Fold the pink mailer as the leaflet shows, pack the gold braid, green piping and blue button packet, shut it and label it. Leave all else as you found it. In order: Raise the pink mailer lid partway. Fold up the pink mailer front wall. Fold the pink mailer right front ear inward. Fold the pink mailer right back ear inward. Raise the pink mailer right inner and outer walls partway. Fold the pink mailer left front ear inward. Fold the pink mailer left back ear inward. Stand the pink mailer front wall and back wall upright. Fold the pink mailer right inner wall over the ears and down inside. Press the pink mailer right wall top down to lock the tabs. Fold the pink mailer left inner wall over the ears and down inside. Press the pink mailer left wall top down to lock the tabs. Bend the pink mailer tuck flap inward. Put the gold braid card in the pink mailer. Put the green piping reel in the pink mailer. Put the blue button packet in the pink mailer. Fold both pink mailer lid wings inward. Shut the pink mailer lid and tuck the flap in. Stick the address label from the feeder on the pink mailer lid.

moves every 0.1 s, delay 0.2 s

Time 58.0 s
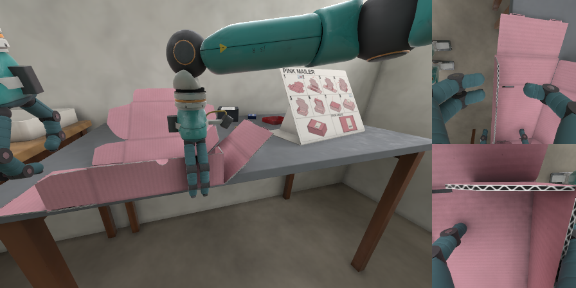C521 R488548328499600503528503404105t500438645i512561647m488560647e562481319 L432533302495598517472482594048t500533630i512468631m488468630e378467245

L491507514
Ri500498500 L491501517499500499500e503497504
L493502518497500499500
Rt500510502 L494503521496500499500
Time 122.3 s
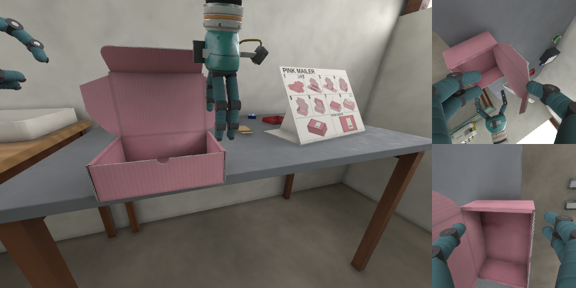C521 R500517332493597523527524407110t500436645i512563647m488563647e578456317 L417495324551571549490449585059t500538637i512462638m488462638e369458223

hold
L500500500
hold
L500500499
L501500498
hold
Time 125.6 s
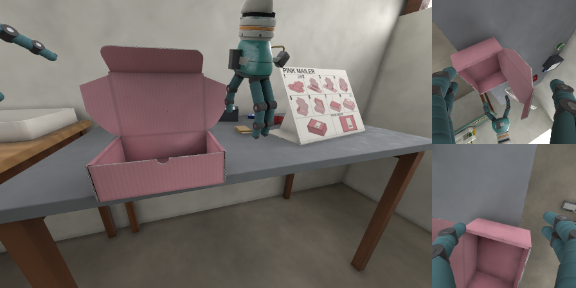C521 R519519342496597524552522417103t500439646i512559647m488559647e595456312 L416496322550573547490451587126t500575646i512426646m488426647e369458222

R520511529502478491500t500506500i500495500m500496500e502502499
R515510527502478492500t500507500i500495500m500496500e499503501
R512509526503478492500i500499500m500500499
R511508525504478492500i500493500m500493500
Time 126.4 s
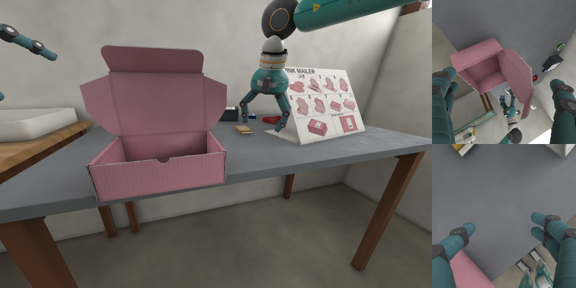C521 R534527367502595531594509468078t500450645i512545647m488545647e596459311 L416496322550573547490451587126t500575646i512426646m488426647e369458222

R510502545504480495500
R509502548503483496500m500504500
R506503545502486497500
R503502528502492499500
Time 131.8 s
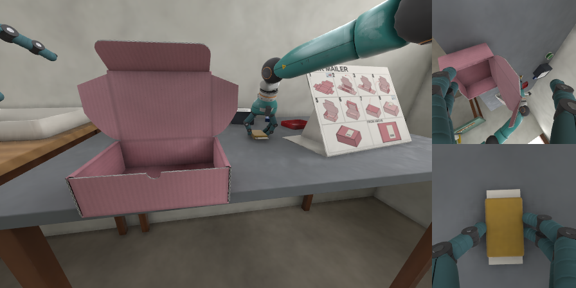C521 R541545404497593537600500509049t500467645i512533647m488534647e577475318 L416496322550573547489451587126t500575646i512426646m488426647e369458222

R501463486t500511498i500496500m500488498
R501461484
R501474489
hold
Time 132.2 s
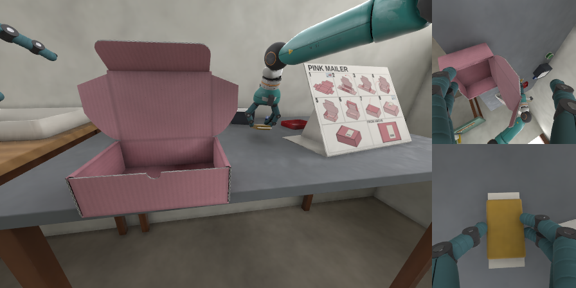C521 R541532399497592538600500509046t500469645i512530646m488534647e586466316 L416496322550573547490451587126t500575646i512426646m488426647e369458222

R500500500
hold
R498499497
R493495482498499501500
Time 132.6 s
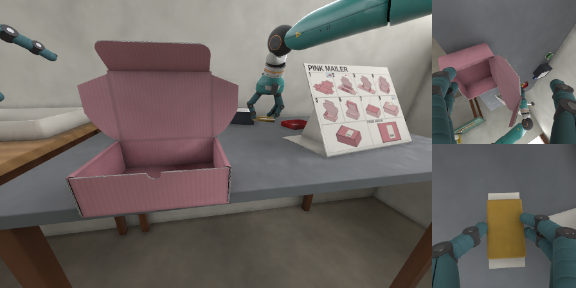C521 R542528397497593538600500509046t500469645i512530646m488535647e587464315 L416496322550573547489451587126t500575646i512426646m488426647e369458222

R489491466497498501500
R490495455
R492503450499499501500
R493507448
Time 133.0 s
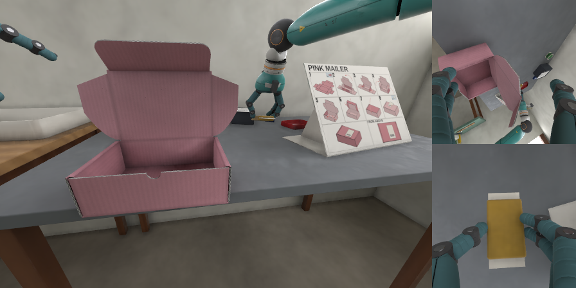C521 R539525387495593535599501511046t500469645i512530646m488535647e594461312 L416496322550573547490451587126t500575646i512426646m488426647e369458222

R493505449e520490487
R491503449500499500500
R489500448
R487498448501499501500
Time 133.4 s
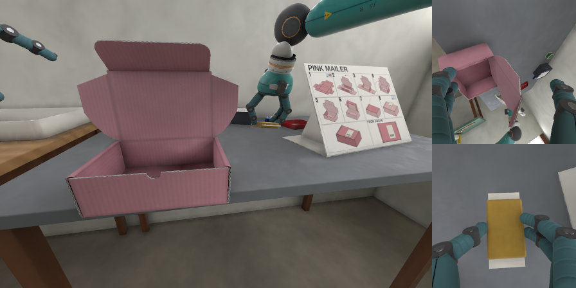C521 R536527368494593535599502511046t500469645i512530646m488535647e602459308 L416496322550573547490451587126t500575646i512426646m488426647e369458222

R484494450
R481490453502499500500
R476487456503499500500
R470486459503499500500
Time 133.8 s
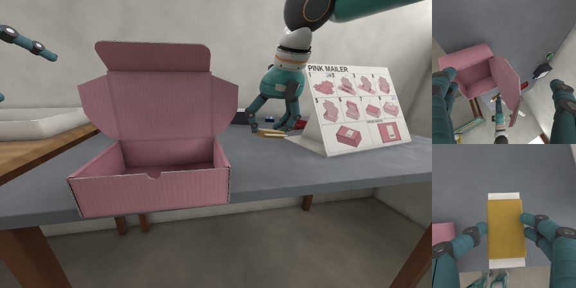C521 R531526346493593537599502513046t500469645i512530646m488535647e606457305 L416496322550573547490451587126t500575646i512426646m488426647e369458222

R465486464503499500500e468497519
R459487471504499500500e457495522
R454490477504499500500
R450494485504499500500
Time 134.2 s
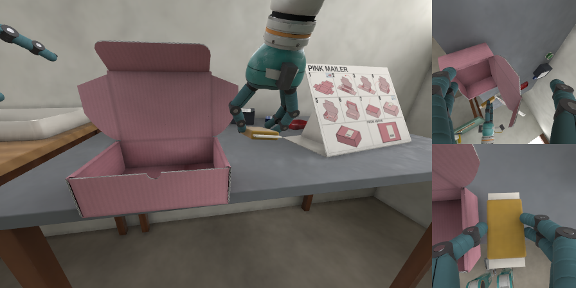C521 R519520328492591542599502514046t500469645i512530646m488535647e597456310 L416496322550573547490451587126t500575646i512426646m488426647e369458222

R449501492504499500500
R449507499505499500500
R451514503505499500500e446511507
R454522506e452514503
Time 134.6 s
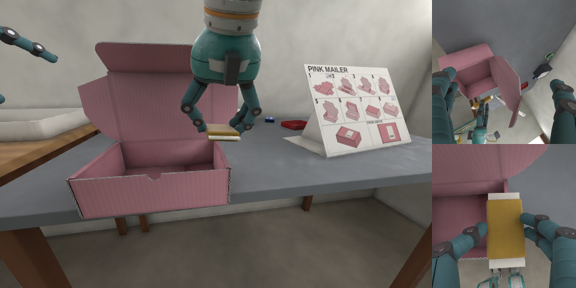C521 R496518320492587548599501516046t500469645i512530646m488535647e567459319 L416497322549573547489451587126t500575646i512426646m488426647e369458222

R460528507
R475538505498500500500
R491546502494499499500
R499538501492499500500
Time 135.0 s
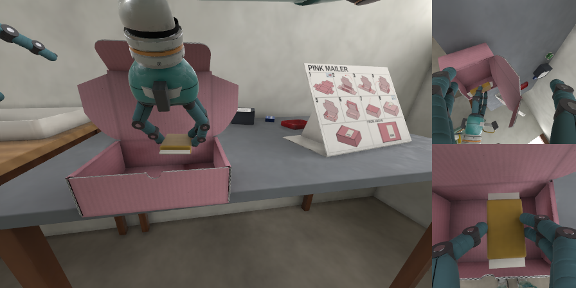C521 R477528322492586551599500516046t500469645i512530646m488535647e550466320 L416496322550573547489451587126t500575646i512426646m488426647e369458222

R500524501493500500500
R500513501496500500500
R500508500
R501504500
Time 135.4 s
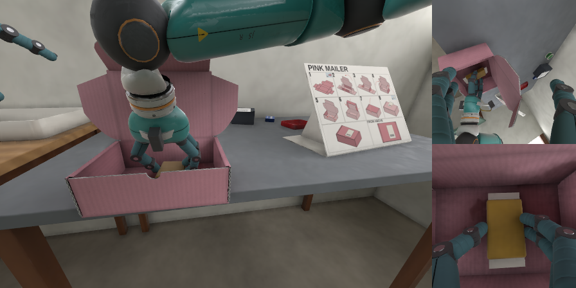C521 R476543323493591542599500516046t500469645i512530646m488535647e550473319 L416496322549573547490451587126t500575646i512426646m488426647e369458222

Rt500508499i500497500m500490499
R500502500t500503500i500499500m500497500
Rt500499500i500501500m500501500
Rt500498500i500502500m500502500
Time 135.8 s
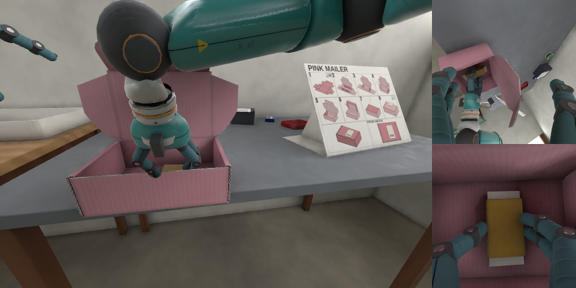C521 R476544323493591542599500517047t500469645i512530646m488535647e550474319 L416496322550573547490451587126t500575646i512426646m488426647e369458222

Rt500497499i500504500m500503499
Rt500496499i500506500m500504499
Rt500493500i500510501m500506500
Ri500511501m500504500
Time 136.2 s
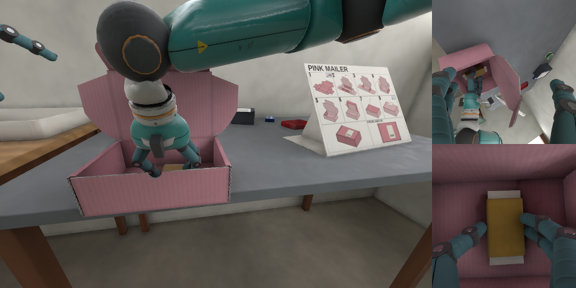C521 R476544323493591542599500517050t500466645i512530646m488537647e550474319 L416496322550573547489451587126t500575646i512426646m488426647e369458222

Ri500510501
Ri500503500m500498500
Ri500499500
hold
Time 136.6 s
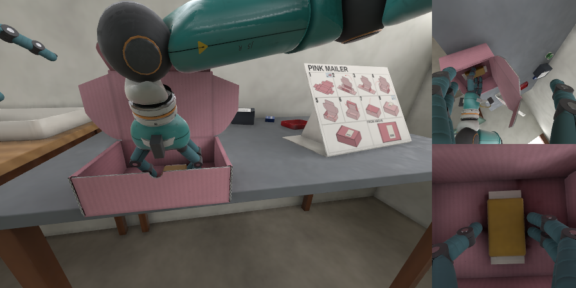C521 R476544323493591541599500517064t500460645i512541647m488542647e550474319 L416496322550573547490451587126t500575646i512426646m488426647e369458222

Ri500498500
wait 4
R500499499
hold
hold
hold
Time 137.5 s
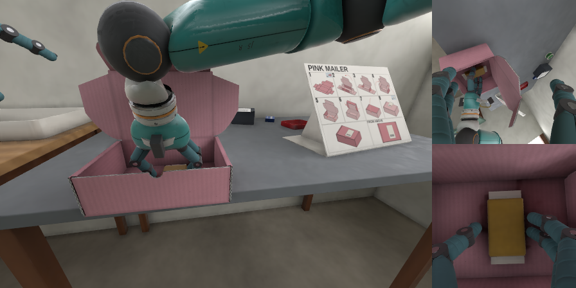C521 R476544322493591541599500517063t500460645i512540647m488540647e550474319 L416496322550573547490451587126t500575646i512426646m488426647e369458222

R501496501501500500500 L497494505498505506500t500491500i500509500m500509500
R502490502503499500500 L495487510497510512500t500488500i500512500m500512500
R502477501505499501500 L495484512497512514500t500489500i500512500
R501465499507500501500 L494485512497512515500t500491499i500511500m500510499
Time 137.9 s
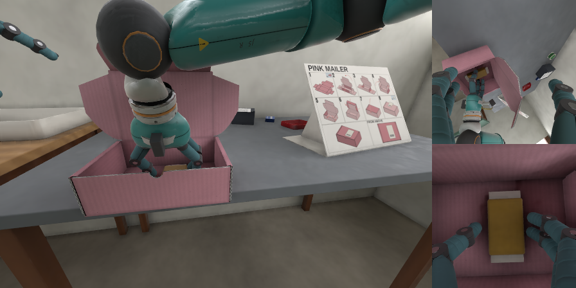C521 R477542323493590543599500517063t500460645i512540647m488540647e551473319 L415493324546578542500453588117t500568646i512434647m488434647e371457228

R500457499509500501500 L494485511498512515500t500493500i500512500m500510500
R503456499509500501500t500495500i500504500m500504500e501471500 L494485511500512515500t500494500i500512500m500511500
R518460499505502501500t500492500i500507500m500507500 L494485511500512515500t500494500i500511500m500511500
R535466499500504501500t500493500 L494485511501512515500t500493500i500505500m500510500
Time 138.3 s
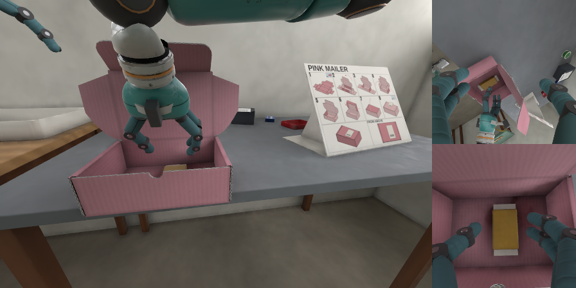C521 R477525323490584554598500518065t500459645i512540647m488540647e551463320 L412487329535588532526458587094t500558646i512448647m488446647e376454239

R544469500498504501500 L495485512502512515500t500493500i500505500m500504500
R545469501498504500500 L495485511503512515500t500492500m500504500
R544469502498504500500 L495485511503512515500t500501500
R543470504498505500500 L494486510504512515500t500492500i500510499m500511499
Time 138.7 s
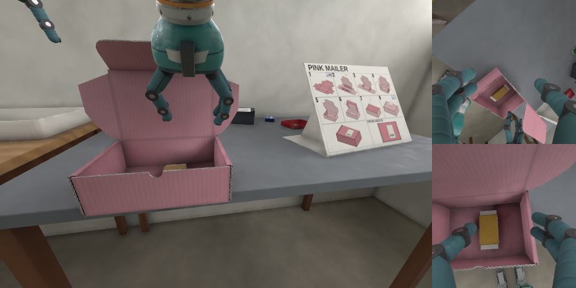C521 R492512323492584554599502513077t500452645i512546647m488546647e563456319 L409481333522593528547464581081t500551646i512454647m488454647e380450246

R543470508498505500500e549480483 L494486510505512514500t500497500i500501500m500501500
R543471512497506501500e547481479 L494486510506512514500t500496499
R542472517497507501500 L494485511507512513500
R541475522497507500500 L494486511507512513500
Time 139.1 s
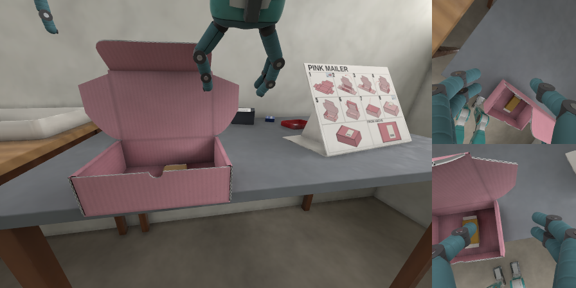C521 R513498327495586551600503505078t500452645i512547647m488546647e589446312 L406474338505595532570474566071t500546646i512458647m488458647e385445251

R537478530498508500500 L494485510508512513500
R532485538498509500500 L494486509509512512500
R522495545498509500500 L493486510510512512500
R513504550499509500500 L493487509509511511500
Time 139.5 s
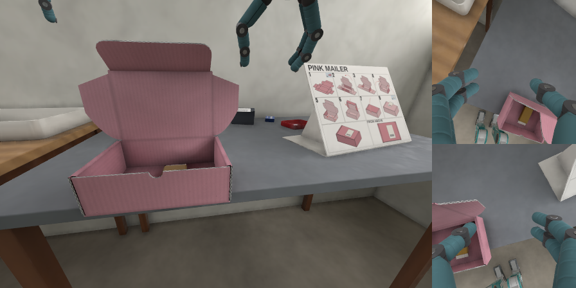C521 R529488339500588548600504493078t500452645i512547647m488546647e603443304 L403468342495590542585482549072t500545645i512457647m488456647e386443251

R503513551499509500500e483507513 L496493506505507506500
R496519550500509500500e477507516 L498497502
R490524547501508500500e473512518 L499500500501500500500
R487528545502507499500
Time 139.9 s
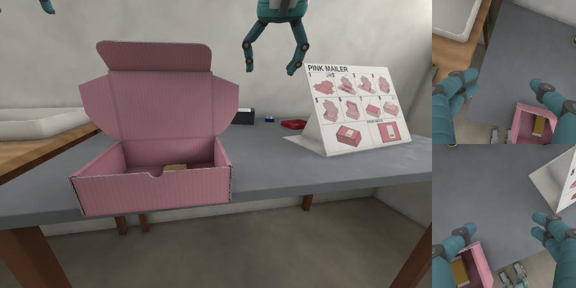C521 R531493361506589546598504479078t500452645i512547647m488546647e597447308 L401464345491586550592487538072t500545645i512457647m488456647e385442250

R484530542502507499500
R482533539502507500500
R480535537503506500500
R480538535504507499500
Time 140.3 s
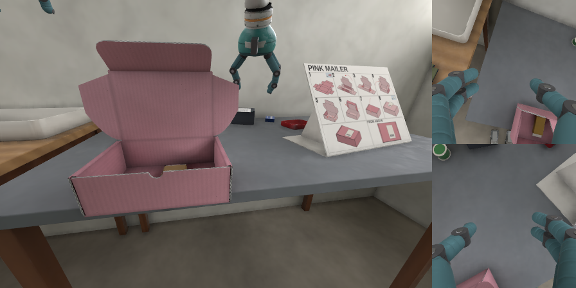C521 R526504377512588545595503470078t500452645i512547647m488546647e587452314 L401464345490585551591487538072t500545645i512457647m488456647e385442249

R481540531506508499500
R484540526507509499500
R490526515505506499500
R495510504503502500500
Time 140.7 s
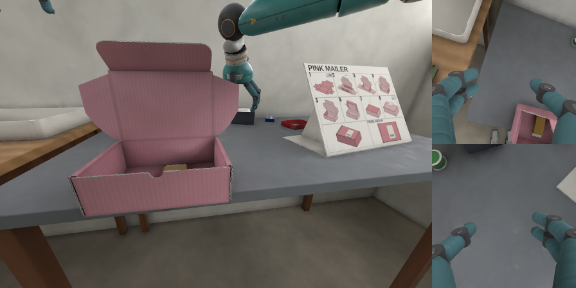C521 R518522393519585549591504458078t500452645i512547647m488546647e567464320 L401464345490586551591487538072t500545645i512457647m488456647e385442249

R498500500
R499500499
hold
hold
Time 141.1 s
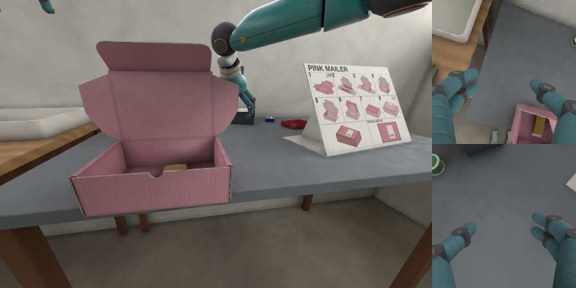C521 R517524394520584551590505456078t500452645i512547647m488546647e565466320 L401464345491586551591487538072t500545645i512457647m488456647e385442249

R499500500
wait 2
B503500501
B513498504
B526495508
B540493511
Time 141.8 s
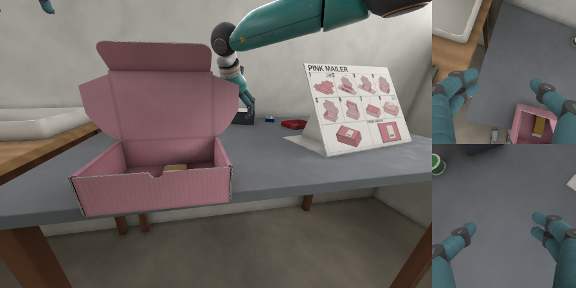C521 R517524394520584551590505456078t500452645i512547647m488546647e564466320 L401464345491585551591487538072t500545645i512457647m488456647e385442250

B550491514
B557490516
B560489518
B559490518
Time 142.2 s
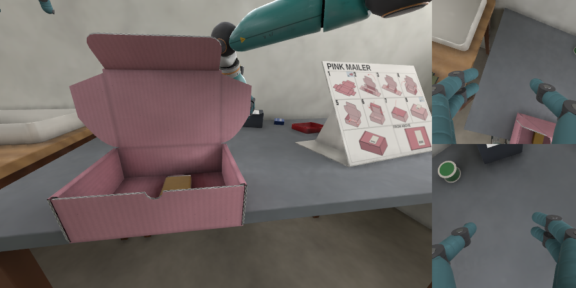C521 R517524394520584551590505456078t500452645i512547647m488546647e564466320 L401464345491585551591487538072t500545645i512457647m488456647e385442250

L500500501 B555491516
B548492514
B537493511
B524495507
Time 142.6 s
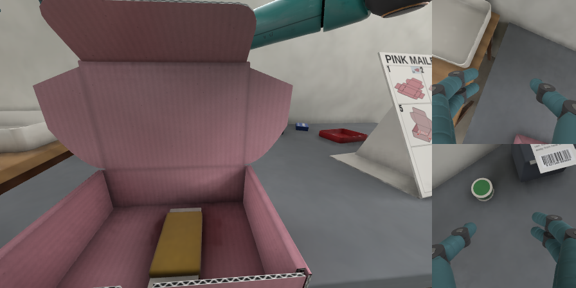C521 R517525394520584551590505456078t500452645i512547647m488546647e564466320 L401464345491586551591487538072t500545645i512457647m488456647e385442249

hold
hold
hold
hold
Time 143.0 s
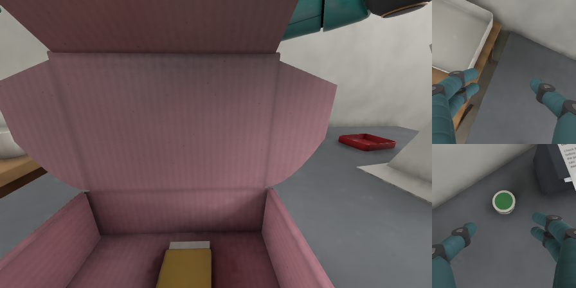C522 R517525394520584551590505456078t500452645i512547647m488546647e564466319 L401464345491586551591487538072t500545645i512457647m488456647e385442249

R500502502
hold
hold
hold
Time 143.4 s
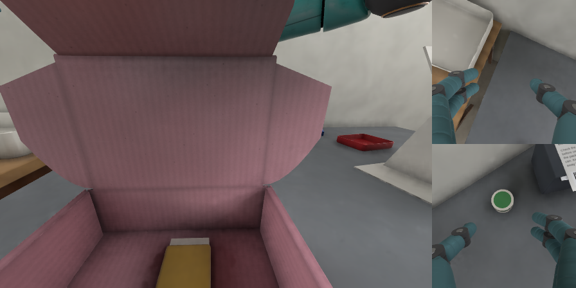C521 R517524394520584551590505456078t500452645i512547647m488546647e564466320 L401464345491586551591487538072t500545645i512457647m488456647e385442249

R503509507
R506518515
R507521518500501500500
R506520518
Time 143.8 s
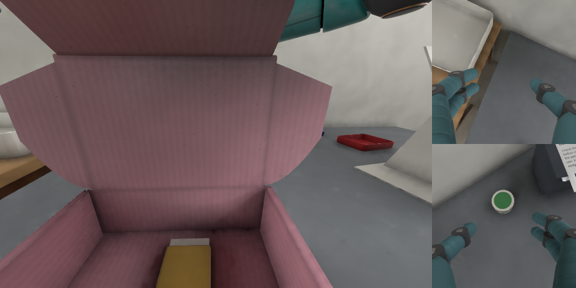C521 R517526395520584551590505456078t500452645i512547647m488546647e564467320 L401464345491586551591487538072t500545645i512457647m488456647e385442250

R506520517
R506520517
R506521517
R506521516t500501500
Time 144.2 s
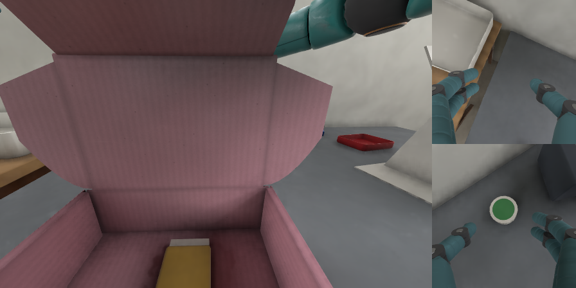C521 R520535403520584551589505455078t500452645i512547647m488546647e558473320 L401464345491586551591487538072t500545645i512457647m488456647e385442250

R505517512t500505500i500497500m500497500
R503512507t500504500
R502507504t500504500i500495500m500495500
R501504502t500505500i500495500m500495500
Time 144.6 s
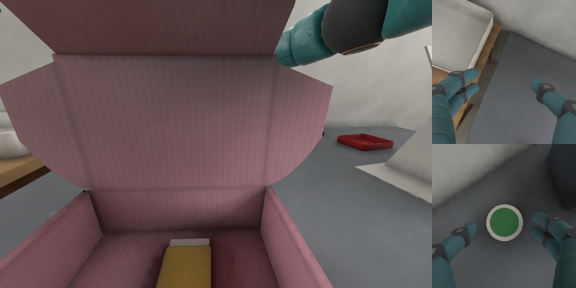C521 R522544410520584551589505455074t500454645i512546647m488546647e549479318 L401464345491586551591487538072t500545645i512457647m488456647e385442250

R501501501500501500500i500495500m500495500
Rt500505500i500495500m500495500
R499500500t500505500i500495500m500495500
Rt500505500i500495500m500495500
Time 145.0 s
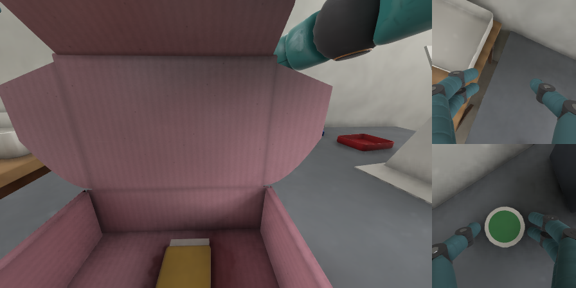C521 R523545411520584551589505455065t500459645i512541647m488541647e548480318 L401464345491586551591487538072t500545645i512457647m488456647e385442250

Rt500505500i500495500m500495500
Rt500505500i500495500m500495500
Rt500505500i500495500m500495500
Rt500499500i500499500m500499500
